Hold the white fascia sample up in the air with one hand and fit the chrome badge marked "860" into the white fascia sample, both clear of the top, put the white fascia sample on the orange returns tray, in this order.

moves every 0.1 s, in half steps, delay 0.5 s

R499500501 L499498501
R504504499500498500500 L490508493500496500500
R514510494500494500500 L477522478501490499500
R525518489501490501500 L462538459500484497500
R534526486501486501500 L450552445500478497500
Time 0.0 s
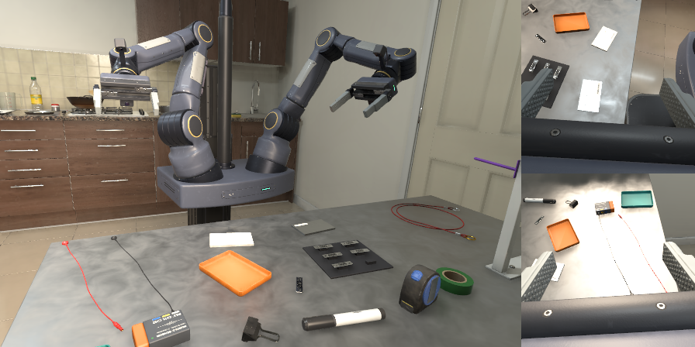C515 R427511426535549420409498459110e444455535 L559507455428557460450496586110e562453543

R538530484503484500500 L446560438500474497500
R539530483503484500500 L444560437500472497500
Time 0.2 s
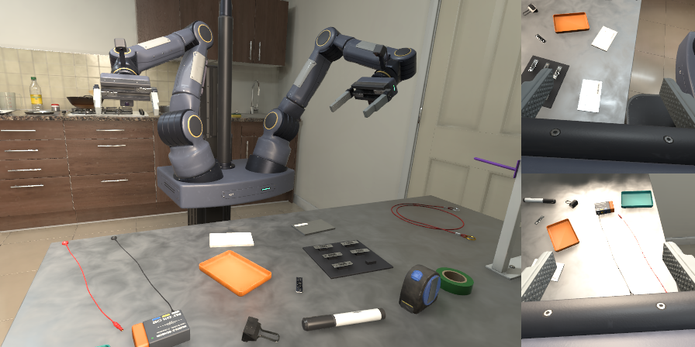C515 R427512426535549421409498458110e443455535 L558508454428557460449496586110e562453543

R539530483503484503500 L443562438501472496500
R541530484503484503500 L443562438503472497500
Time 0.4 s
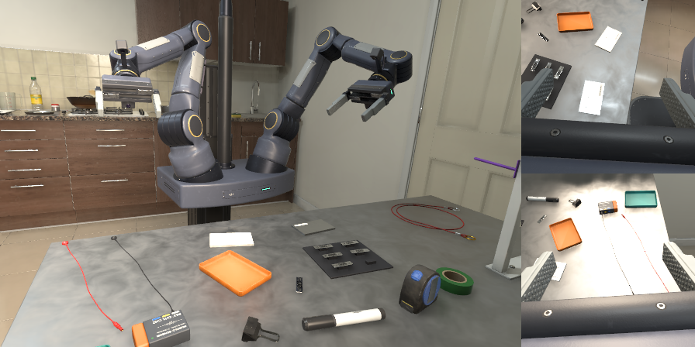C515 R430514425538550422411498455110e441454534 L555512450431558456444496583110e562453542

R539528483501486501500 L443560438500472497500
R539530483501486501500 L443562438500472497500
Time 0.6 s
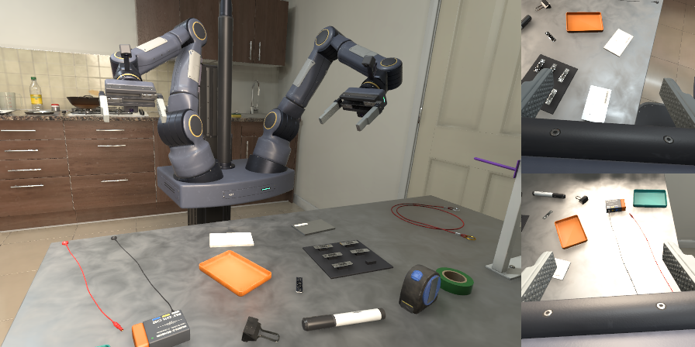C515 R434517423543551425414498450110e436452531 L549519443436558450436497577110e561453540

R540530486501484501500 L444562440501472496500
R540528486501484501500 L446560438501472496500
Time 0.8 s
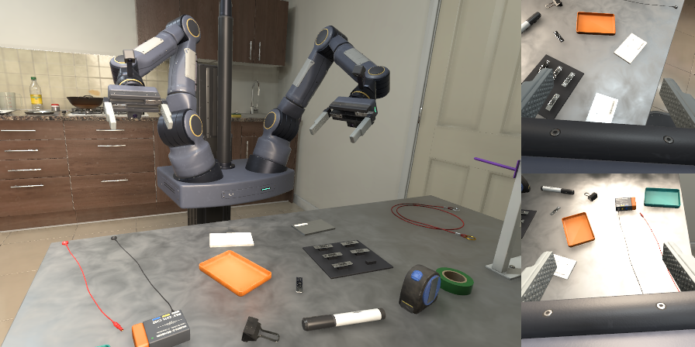C515 R439520421547552429417498445110e432451527 L543526436442559444429497570110e561453536

R540528486501484501500 L444562440501472499500
R538530484501484501500 L446560441501472499500
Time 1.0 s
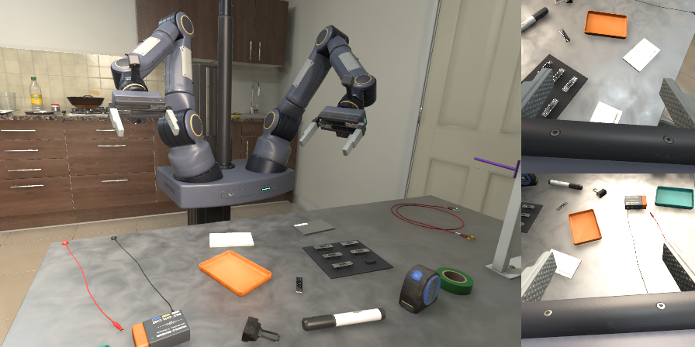C515 R443524419550553432420498440110e427450523 L537532429449560439422497563110e561454531

R541530484501484501500 L446560441500472497500
R541528484501484501500 L444560440500472497500e523584408
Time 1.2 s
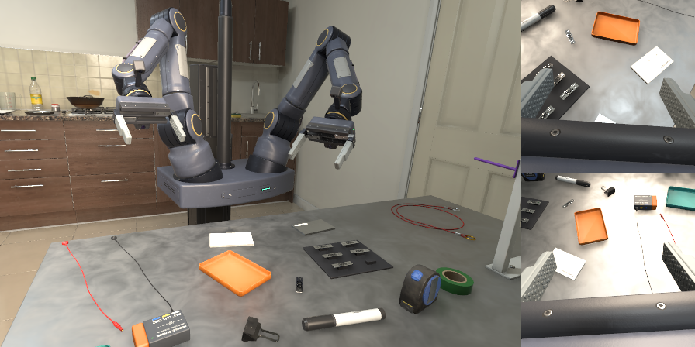C515 R448527417554554435424498436110e423448517 L531539423456561434416498554110e561456524

R540528486501484501500 L447558440500472497500e497578407
R535526487501486501500 L447554442501474499500e473568411
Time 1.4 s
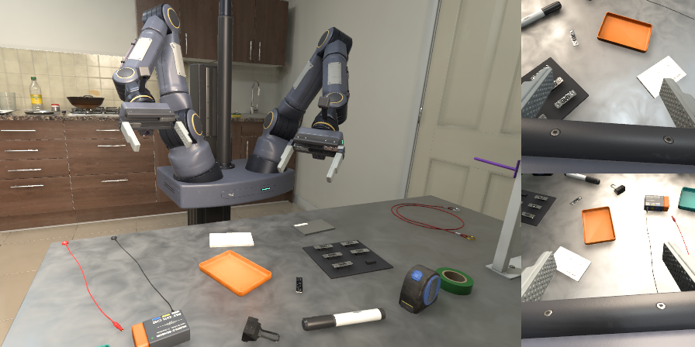C515 R452530415557555439428498431110e419447510 L525546416463562431411498545110e561460516

R530522490501488501500 L457546452501478499500e464556428
R524516493500490503500 L466538463499482499500e464544445
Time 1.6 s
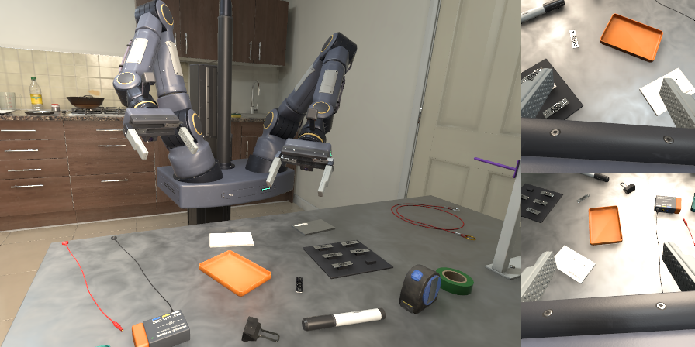C515 R457534413560555443432498427110e417447503 L519553409471563428407499536110e565468507

R516510496 L479522479499488499500e474528466
R507502501500498500500 L491508494
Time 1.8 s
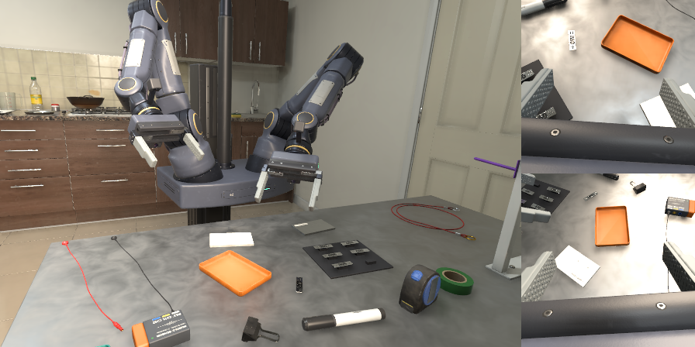C515 R461537411563556447437498423110e415447494 L513560403479564426404499526110e564476496

hold
hold
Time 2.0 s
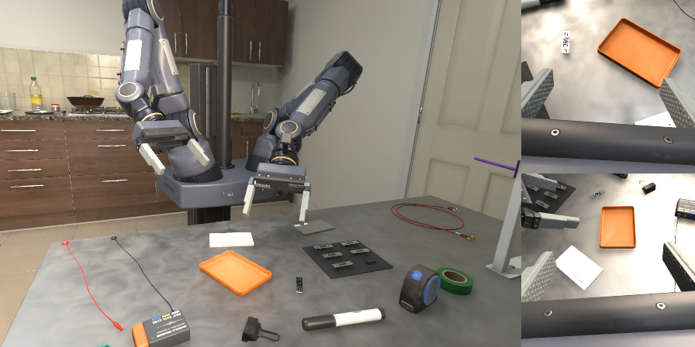C515 R464540409566557450440499420110e415447488 L508565397486565425402500518110e560482488

L501498501
hold
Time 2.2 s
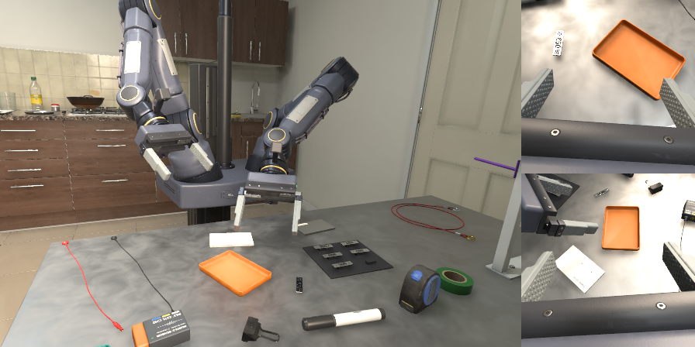C515 R466541408566558452442498418110e415447485 L506568394490564424401500513110e557485484

hold
R500496503 L501496501
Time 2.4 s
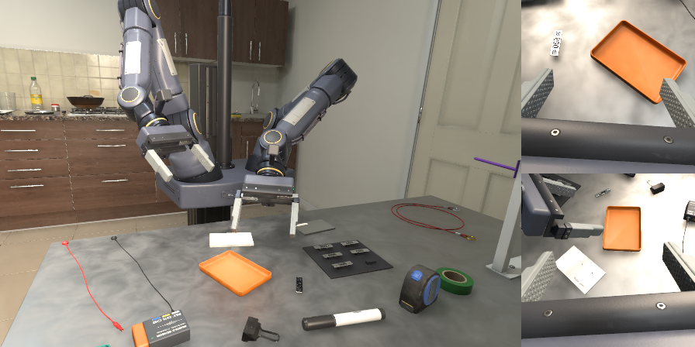C515 R466541409566558452443498418110e415447485 L505568394490564424401501513110e557486484

hold
hold
R504498501500500500460 L499498504
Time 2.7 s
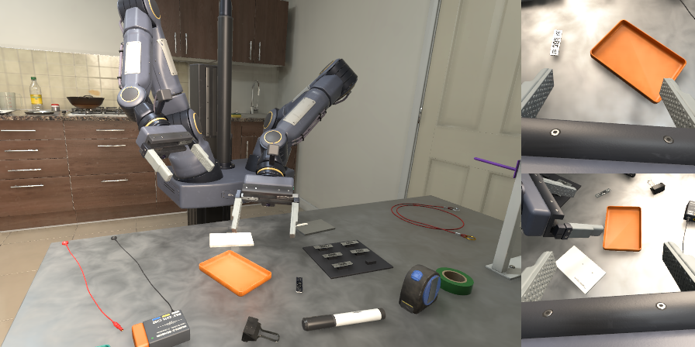C515 R466541409566558452443498418110e415447485 L505568394490564424401500513110e557486484

R521504490500496500460 L494496511500496500500
R541512476501490501460 L489492517500494500500
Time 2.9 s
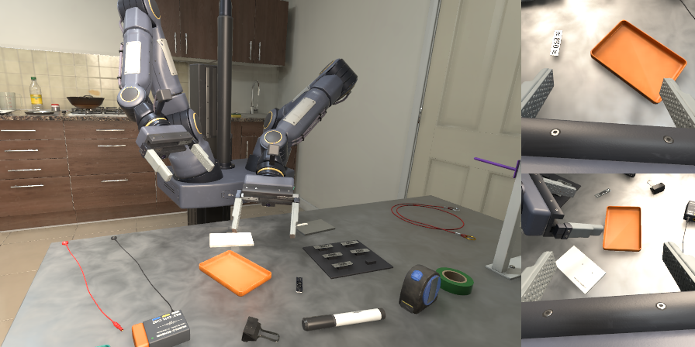C515 R466541409566558452443498418110e415447485 L506568394490564424401500513110e557486484

R562522463501484504500 L480490523500490500500
R577526453500480503500 L473490527500488500500
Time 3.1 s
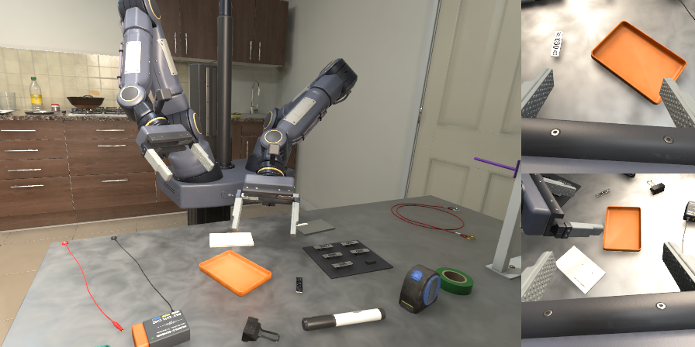C515 R466541409566558452443498418110e415447485 L506568394490564424401500513110e557485484

R582528449501478501463 L470488530500486500500
R583528447503478503500 L472488531500486500500
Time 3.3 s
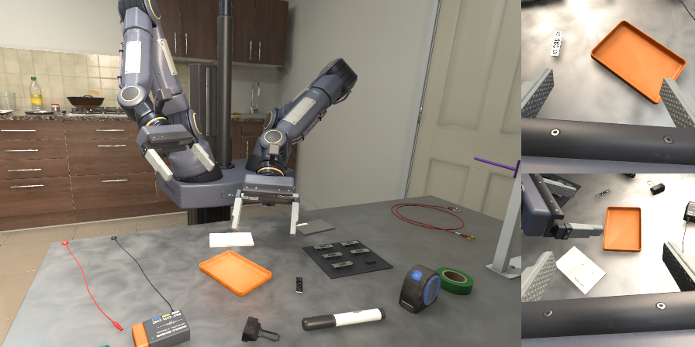C515 R468541408567557453443498418110e415447483 L505568395491564424401500512110e557485484

R583528447501480504500 L472490531500486500500
R585530449500480503500 L472494534500486500500
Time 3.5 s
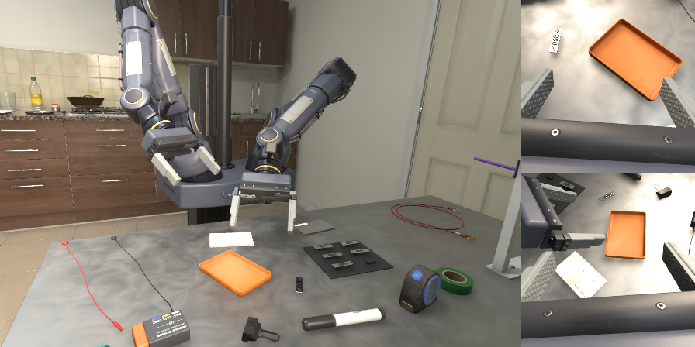C515 R475544403569559458449498414098e415449474 L503567397494564424400500509110e555484484

R585534449500478503500 L471498533500486500500
R580536450500480503500 L472502531500486500500
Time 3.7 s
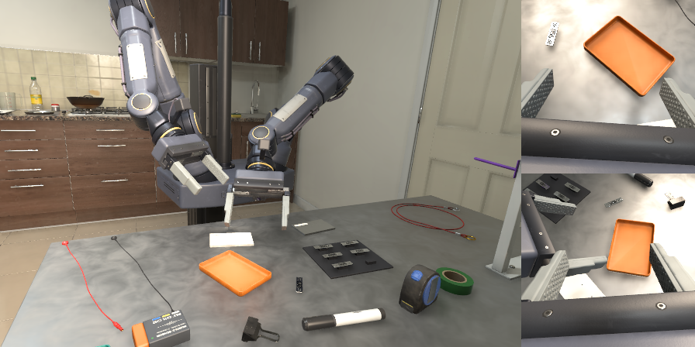C515 R484547397572560464456499410069e418452462 L500566400498564424400500503110e553483483

R577540450501480501500 L473510530500488500500
R576544451503480503500 L476520527499490499500
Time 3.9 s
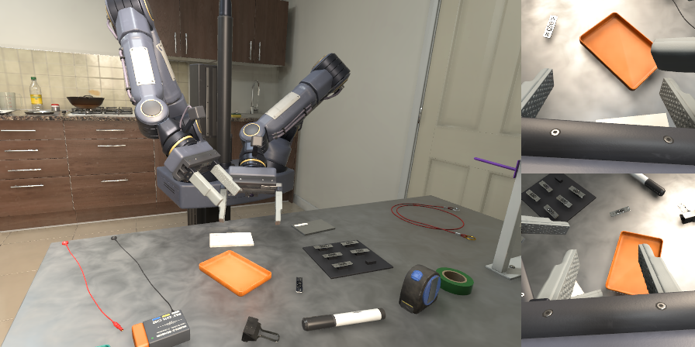C515 R493551391573561470463499407061e422456452 L497565403501565424400500498110e550482483

R561544461500484503500 L485526518499492499500
R544542473499490501500 L492524511500496500500
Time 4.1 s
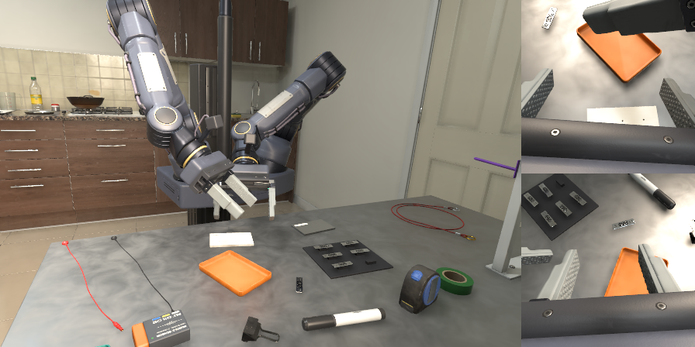C515 R502555385575562477471499404061e427461443 L494565407506565424400500493110e546481482

R527540484499494501500 L496518507
R516532493 L499514504
